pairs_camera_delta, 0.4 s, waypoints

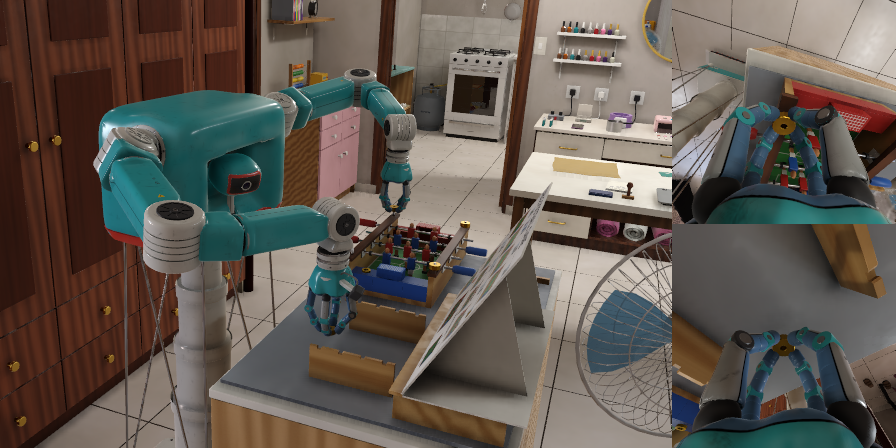R -11 192 1299, -4 94 33, -96 -12 23, 19, tips 0 -16 123, 15 0 122, 0 17 124, -17 0 124. L 154 -45 1836, -4 94 34, 79 -18 59, 18, tips 0 15 122, 16 0 122, 0 -16 123, -16 0 122. Base. Camera 675, 4 -94 -33

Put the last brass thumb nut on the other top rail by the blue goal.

R: position x=+7 y=-23 z=+31 rotation rx=+1.1 ry=-24.7 rz=-8.6 grip=-15 thumb thumb_x=+0 thumb_y=+12 thumb_z=-6 index index_x=-12 index_y=+0 index_z=-6 middle middle_x=-2 middle_y=-18 middle_z=-9 ring ring_x=+20 ring_y=+0 ring_z=-10 | L: position x=+0 y=+0 z=+0 grip=-14 thumb thumb_x=+0 thumb_y=-15 thumb_z=-8 index index_x=-21 index_y=-3 index_z=-12 middle middle_x=+1 middle_y=+22 middle_z=-12 ring ring_x=+21 ring_y=-3 ring_z=-12 | base forward=+0 left=+0 turn_left=+0.0
